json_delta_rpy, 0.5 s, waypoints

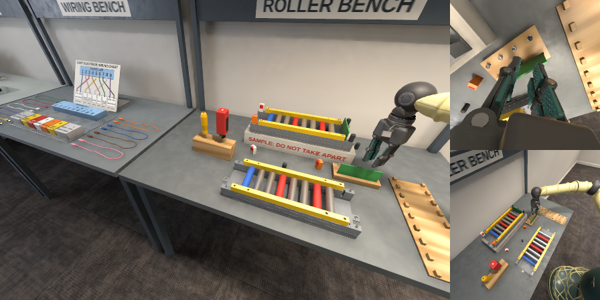R 766 -380 111, -2 1 -100, -84 -55 1, 24. Base. Camera 134 21 542, 77 20 -61, 25 -97 0

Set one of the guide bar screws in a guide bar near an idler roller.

{"arm": {"position": {"x": 36.2, "y": -48.7, "z": -44.9}, "rotation": {"roll": -0.3, "pitch": -0.6, "yaw": 4.0}}}
